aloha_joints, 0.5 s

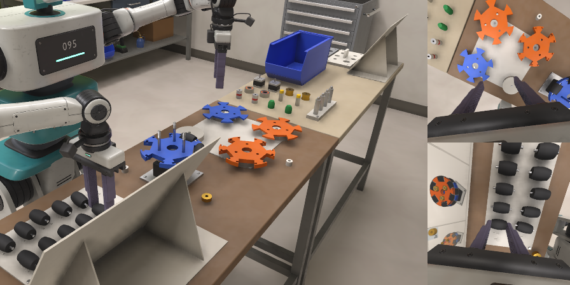R joints 88 48 -93 114 -93 87 -20, 412 -191 898, 0 0 -100, -100 6 0, 43. L joints 122 70 -105 105 -75 102 -112, 409 373 1053, 0 0 -100, 54 -84 0, 87. Torso joints 357. Base. Camera 1008 -764 1520, -41 78 -48, 87 49 6
[2.130, 1.220, -1.829, 1.829, -1.316, 1.781, -1.954, 0.68, 1.541, 0.833, -1.619, 1.987, -1.616, 1.517, -0.354, 0.34, 0.357, 0.000, 0.000, 0.000]

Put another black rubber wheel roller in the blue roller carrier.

[2.129, 1.221, -1.829, 1.828, -1.317, 1.781, -1.956, 0.68, 1.596, 0.765, -1.573, 1.979, -1.547, 1.579, -0.378, 0.26, 0.357, 0.000, 0.000, 0.000]
